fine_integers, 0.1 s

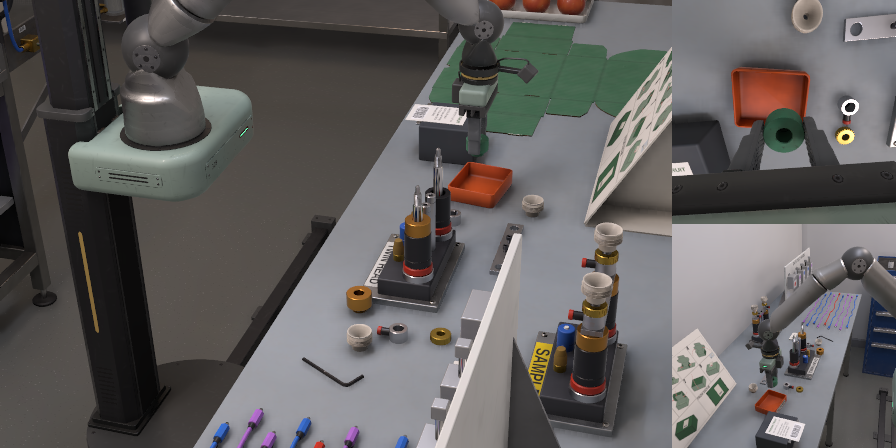R 584 141 113, 0 0 -100, 0 -100 0, 39. Base. Camera 940 -1644 999, -29 82 -50, 95 31 -4
58388,14059,11274,31411,-18,-66,3938,0,0,0

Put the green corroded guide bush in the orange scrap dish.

58605,16105,8774,31436,-21,-30,5,3,20,0
